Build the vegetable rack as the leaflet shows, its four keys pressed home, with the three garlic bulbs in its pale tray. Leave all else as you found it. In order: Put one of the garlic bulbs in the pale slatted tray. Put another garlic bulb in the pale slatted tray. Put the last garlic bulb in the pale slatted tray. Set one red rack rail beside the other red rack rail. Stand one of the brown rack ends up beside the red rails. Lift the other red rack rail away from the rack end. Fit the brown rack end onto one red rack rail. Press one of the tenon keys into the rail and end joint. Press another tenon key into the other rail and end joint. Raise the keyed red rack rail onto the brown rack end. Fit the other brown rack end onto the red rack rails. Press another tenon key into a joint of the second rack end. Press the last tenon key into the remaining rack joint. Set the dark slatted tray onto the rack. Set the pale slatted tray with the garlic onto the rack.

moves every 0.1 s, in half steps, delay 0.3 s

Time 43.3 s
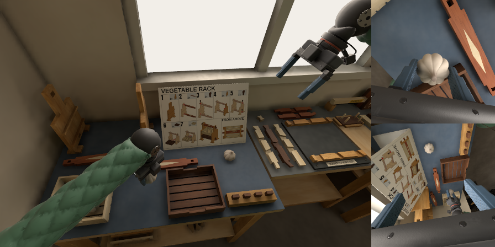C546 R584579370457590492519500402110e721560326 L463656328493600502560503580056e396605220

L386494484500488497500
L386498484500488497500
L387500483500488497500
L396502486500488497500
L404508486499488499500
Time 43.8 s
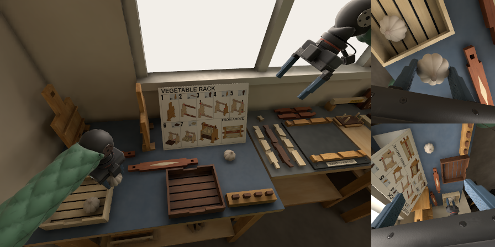C546 R584580370457590492519500402110e721560326 L431656324498600500550501587056e392598202

L425514488500490500500e499494493
L454516492500492500500
L479512495500494500500
L494506497
hold
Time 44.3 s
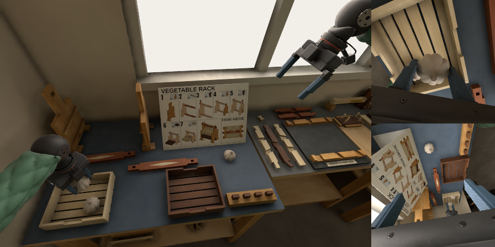C546 R584580370457590492519500402110e722560326 L406659321500600500541500591056e391595195

hold
L504512499
L504532499501500501500
L503544500
L503546500
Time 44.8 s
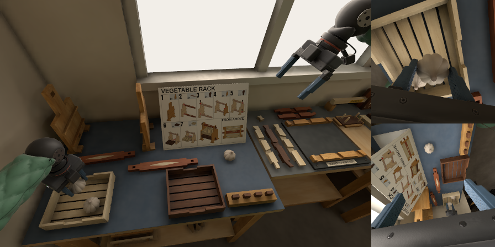C546 R584580370457590492519500402110e722560326 L403661321500600500538500592056e391595195

L503538497
L503526497
L503510497
L501500499500500500510
L501496499
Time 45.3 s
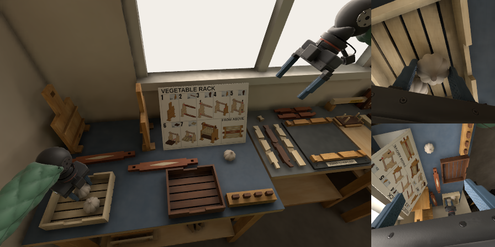C546 R584580370457590492519500402110e721560326 L404672321500600500538500592056e391598196

hold
hold
L501494499
L501474499
L501454499
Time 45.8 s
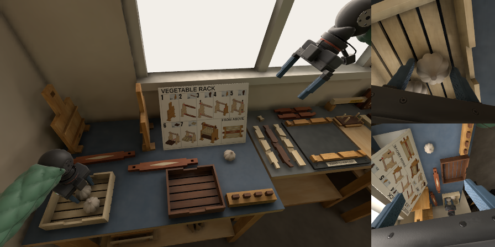C546 R584579370457590492519500402110e722560326 L404674321500600500538500592066e392598196

L504444499
L507444502
L518456505
L536470512500502500500
L566476523501506501500
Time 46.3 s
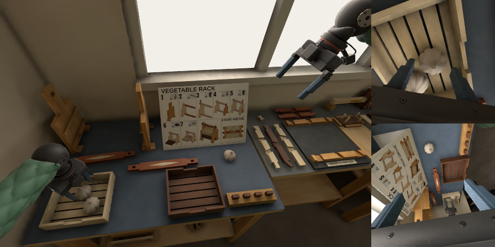C546 R584579370457590492519500402110e722560326 L404664321500600500538500592066e391596195

L590476531503514503500e506516555
L608480532503526503500
L612486531501534501519
L617492530501538501500
L611496527501538501500
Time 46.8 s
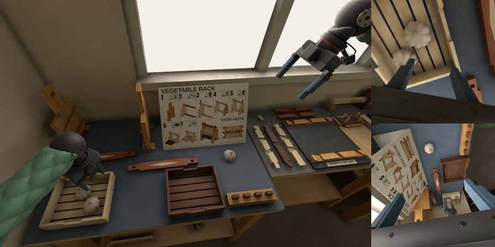C546 R584580370457590492519500402110e722560326 L420658327499600502546499589066e392598201

L614498527500534500500e522528584
L611496527499528501500
L614494527499526501500
L618496528500524500500
L614496530499520499500
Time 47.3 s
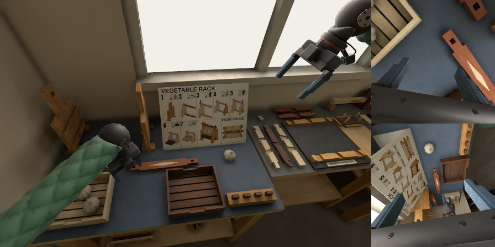C546 R584579370457590492519500402110e721560326 L454657336498600503574500567085e396605222

L615496531499518499500e543524597
L614494530500516500500
L612494528500516500500
L614496530499516499500
L617496533499514499500
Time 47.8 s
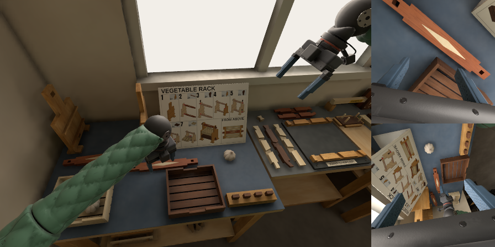C546 R584580370457590492519500402110e721560326 L485657345498600502586500551085e406612246

L612496531500514500500e567518594
L611498530500514500500e570512591
L610498531499512499500
L612498531499512499500
L614502533500512500500
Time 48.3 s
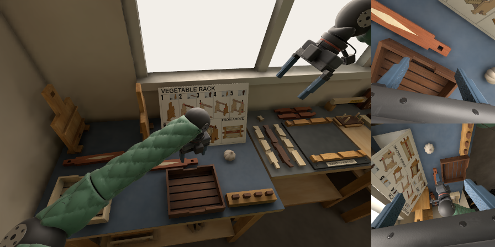C546 R585580370457590492519500402110e721560326 L516657354499600501592501539085e423617271

L610506531500512500500
L598510528501512499500e579510563
L587512525501512499500e572510553
L560516517501512499500e554510537
L534518509501510499500
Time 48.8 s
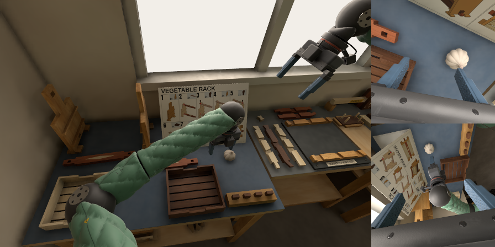C546 R585580370457590492519500402110e721560326 L544658362499600500596501529085e441621288

L511510503
hold
hold
hold
hold
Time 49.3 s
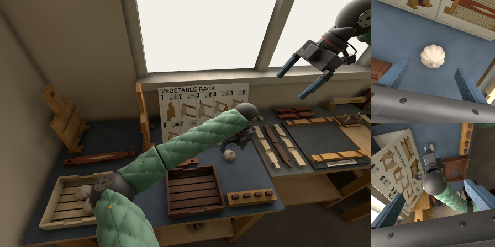C546 R585580370457590492519500402110e721560326 L556663366499600500598501521085e452622296

hold
hold
L494498497
hold
hold
hold
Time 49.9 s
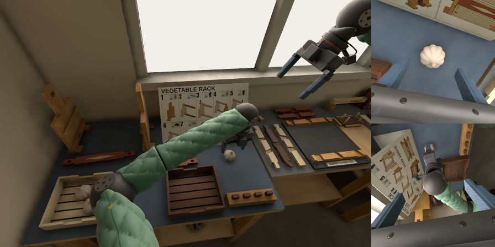C546 R585580370457590492519500402110e721560326 L556663366500600500598500521085e452622296

L501512499499500499500
L501528499
L499540499
L499544499
L499540499
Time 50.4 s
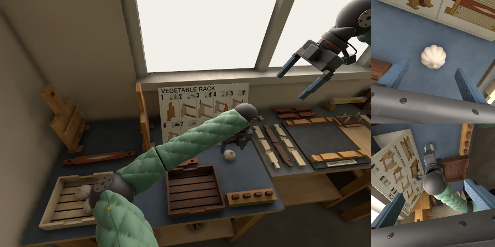C546 R585580370457590492519500402110e721560326 L556664366500600500598500521085e452623296

L500530497
L499516496
L497502497500500500460
L499496499500500500460
L499496499500500500460
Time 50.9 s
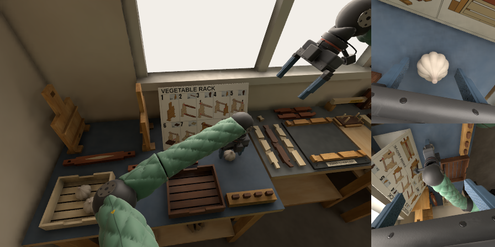C546 R585580370457590492519500402110e721560326 L556675366500600500598500521085e453628294

L499498499500500500460
L499498499500500500490
L500498497500500500490
R494498497500500500475 L500494497500500500490
R477500502 L499478499
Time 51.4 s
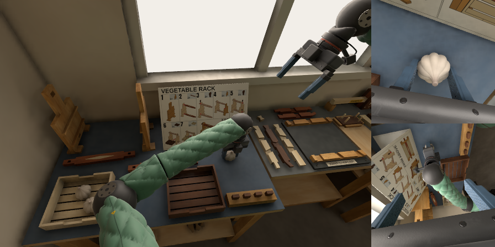C546 R585580370457590492519500402110e721560326 L556676366500600499598500521053e453629294

R456502509 L494460497501496499500
R427506517e432496542 L479456492501490499500e486484497
R406508520e414494549 L459458483501486499500e469482485
R393508521e401498553 L434460474503480497500
R391508521e398502550 L412462465503476497500
R391506518e397504546 L399466461504476496500
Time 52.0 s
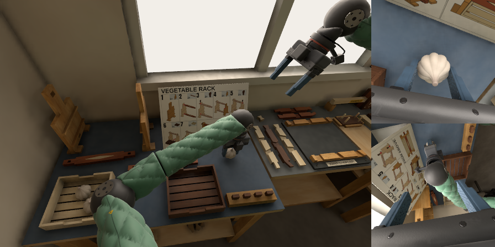C546 R576581373457590492519500402085e713559331 L554669366500600500597500525053e450626294

R391504518e393502541 L395470459504474496500
R391502518e387504538 L395474459504472493500
R389502520e383502534 L394478458504472493500
R392500520e383502528 L394482458504470493500
R393498521e383504523 L395484459502468493500
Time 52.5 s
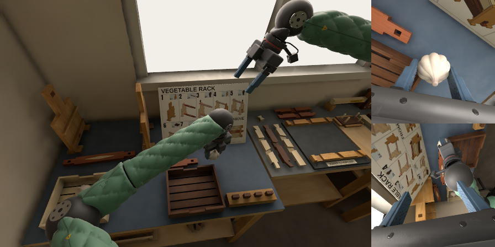C546 R543584380457590492519500402085e682557345 L528660356504600505588495548053e426622272

R392500523501500501500e376504518 L392486456502464493500
R392500523 L392488456502462493500
R396498521 L396492458499462496500
R395500523 L394492458497462497500
R396504524 L395494456496464498500
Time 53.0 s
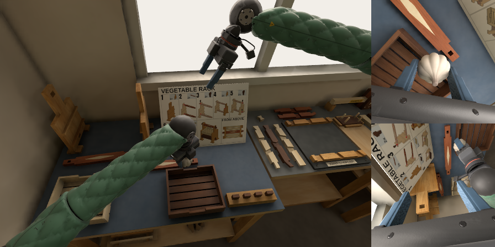C546 R515585385457590491519500402085e657555349 L500656346508599509571487570053e410618250

R398506523 L396494458494468500500e469468424
R395512523500500500500 L392494456493470501500
R398518520 L391492458493472501500
R405530516 L389494456493472501500
R419536514 L389494456494474503500
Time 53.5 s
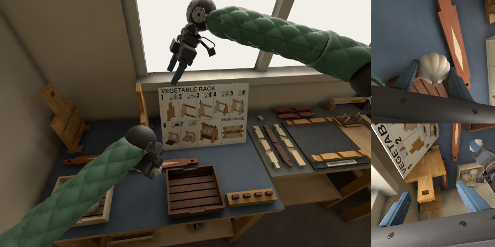C546 R485586392457590491519500402085e626556349 L471655334508599510542488590053e398611224

R449536507 L396494458494478503500
R473530501 L394494458494478506500
R494514500 L394496458494480506500
R503502500 L392498459496482504500
L392500459496482504500
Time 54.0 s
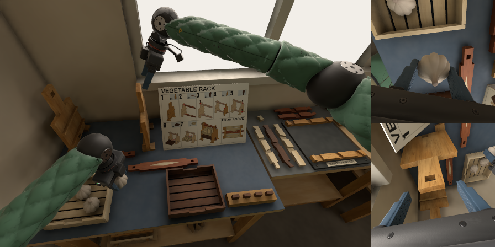C546 R460596396458590491519499402085e596561342 L437655322505600505517495598053e392599198

L391502458496480504500
L401508462497480503500
L415512468497482503500
L443516477497486503500
L466518485499488501500
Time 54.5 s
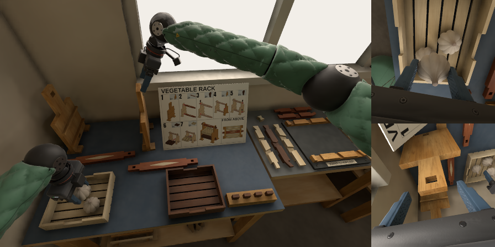C546 R459597396457590491519500402085e596562342 L406656310501600501498499600053e391591183

L487510493
hold
hold
hold
L501496499500498500500
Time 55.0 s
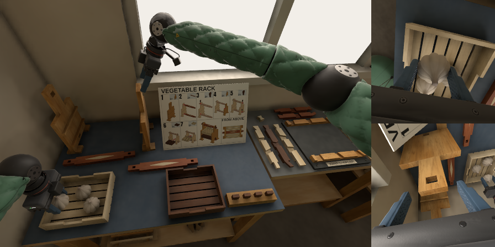C546 R459598397457590491519500402085e596562342 L395661306500600499488501599053e391589180

R504494496
R506492494
hold
hold
hold
L504512499501502501500
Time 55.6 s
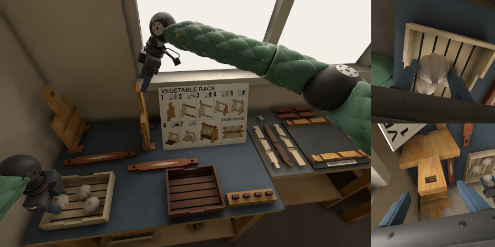C546 R460597396457590491519500402085e597562342 L394661306500600499487501599053e391589180

L506532500
L506546500503500500500e500514520
L503548500
L501538499
L503528497
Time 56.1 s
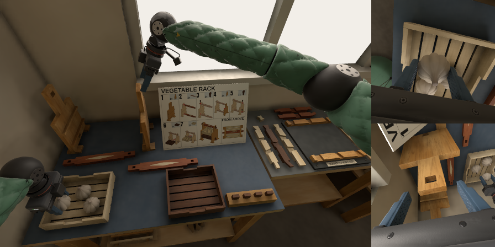C546 R460597396457590491519500402085e596562342 L395666306500600500488500599053e391590181

L501512499
L501500499500500500513
hold
hold
hold
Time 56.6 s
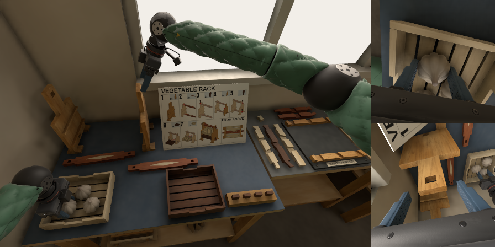C546 R460597396457590491519500402085e597562342 L395674306500600501487500599053e391591182

L503492497
L503474497
L501452499
L501440499500502500500
L504434499500508500500
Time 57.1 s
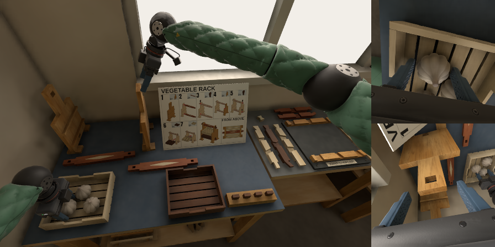C546 R460597396457590491519500402085e596562342 L395674306500600500487500599066e391591182

L510428504503528497500
L518428510504548493500
L526442516506560492500
L536462521509564492481
L545478527510566493500
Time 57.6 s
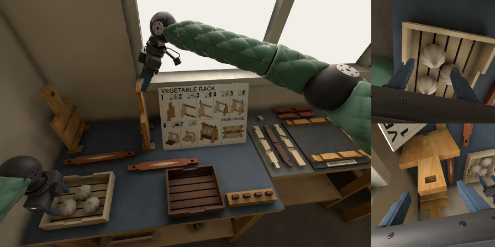C546 R460597396457590491519500402085e596562342 L396657307502600502502498600066e391588180

L549486531513566493500
L556492533514564495500
L559496533516564496500
L564500536516566496500
L564502536516568496500e502526548
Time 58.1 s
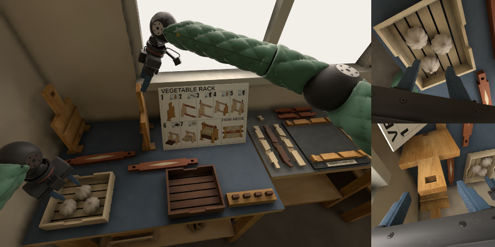C546 R460597396457590491519500402085e596562342 L407650314512599507559487580047e391590184

L566504537517566498500
L567502538518566496500
L570502539518564496500
L570502539517564498500
L571502540517564498500
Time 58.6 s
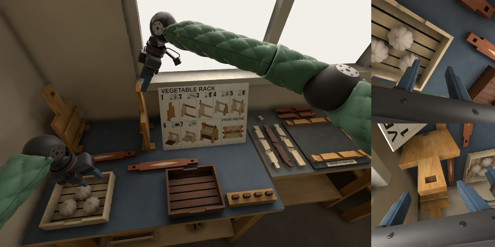C546 R460597396457590491519500402085e596562342 L422651324520597512592477533047e391594192

L571502540518564496500
L571504540521564496500
L571504540521564496500
L570504539521564496500e519536570
L570508539521564496500
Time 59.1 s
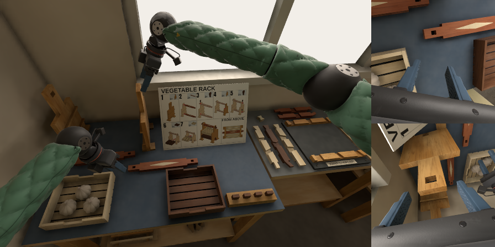C546 R460597396457590491519500402085e596562342 L441652335531594512592474469047e393603206

L568512537523562495500
L571520537524562494500
L567530530526558492500
L563542526526554492500
L548540515521540496500
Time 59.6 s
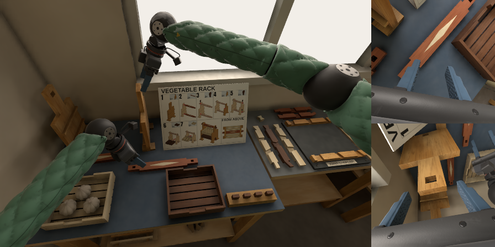C546 R460597396457590491519500402085e596561342 L460656346541591509555483418047e398612221

L532532508516526499500
L517516500
L506502497501502499500
L501496499
hold
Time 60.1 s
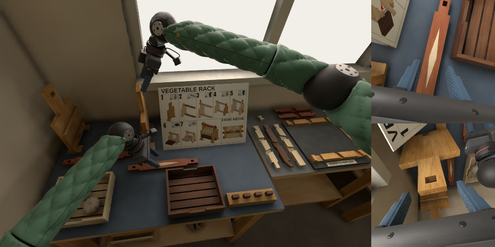C546 R460597396457590491519500402085e596561342 L474667353549587507513500401047e403623230

hold
hold
hold
L504494499
hold
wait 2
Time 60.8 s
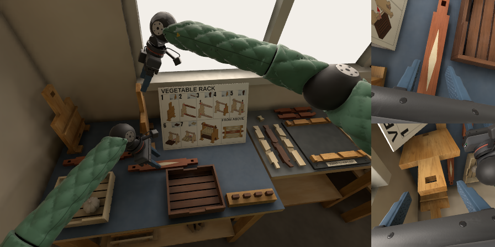C546 R460597396457590491519500402085e596561342 L474667353550586507513500401047e403623230

R499510499
R492524500 L503500500
R484534498 L506510500
R483534497501500501500 L508520500e508510514
R483540494 L516528502
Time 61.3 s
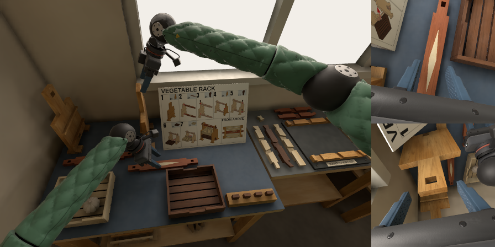C546 R459599396457590491519500402085e596562342 L475667353550586507513500401047e403623230

R485538495 L518530502
R486532494 L518526502
R489524494 L516520499
R496510496 L510510499
R502500496501500499460 L504500499500498503460
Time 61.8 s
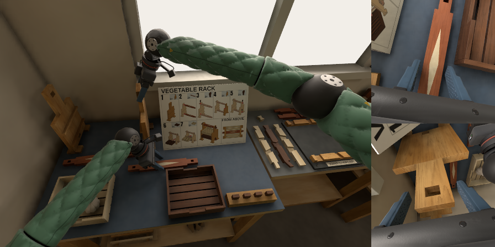C546 R453611396457590491519500402085e590569341 L478675354550586507513500401047e405626232

R504496496500500500460 L501496499500498503460
R504496496500500500460 L503496497500500500460
R504496499500500500460 L501498499500500500460
R503496497500500500490 L501496499500500500490
R503496497500500500490 L501496499500500500490
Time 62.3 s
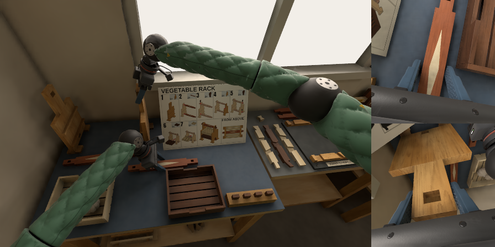C546 R452613396457590492519500402060e589570340 L479676354549587507514500401038e405626232

R503496497500500500490 L501494499500500500490
L501478499
L503456497
L499432493
R503494497 L495416486
R503484497 L488412470e485466487
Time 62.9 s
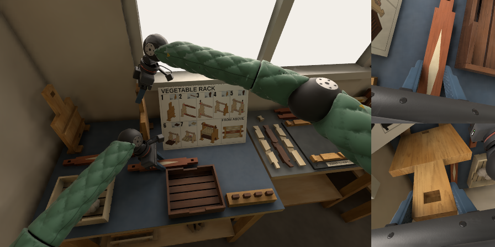C546 R452613396457590492519500402060e589570340 L479672354549587507514500401037e405625232

R504472493 L479420454
R509468478501500501500 L468434434
R515474458 L462452417
R521476435 L459468404
R525478419500502500500e528490512 L456484398
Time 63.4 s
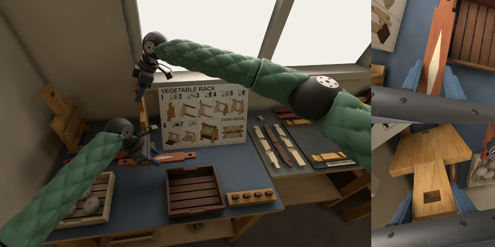C546 R452610395457590491519500402060e589569340 L475653346549587507514500401037e400617227

R523486417500506500500e531488509 L453496396
R522492424500508500500e521494508 L456502396
R517496442500508500500e507500504 L459502399
R512500464e497502500 L461500407
R506512483 L469500430
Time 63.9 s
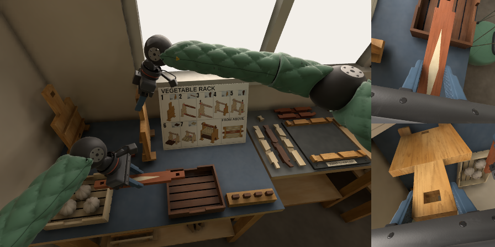C546 R457607376456590493516501401060e603564345 L462648319549587507514500401037e392603199

R504522496 L477500453
R504520502 L491500479
R504514499 L499498493
R503504497
hold
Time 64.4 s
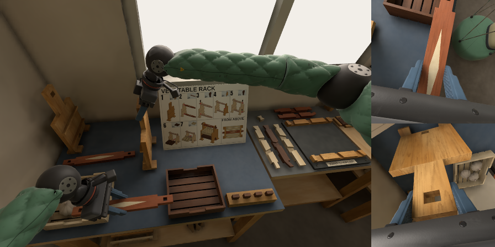C546 R459612369456590495513501401060e608564346 L454649300549587507514500401037e391586175

hold
R503498497
L499496501
L484496515
L465494530
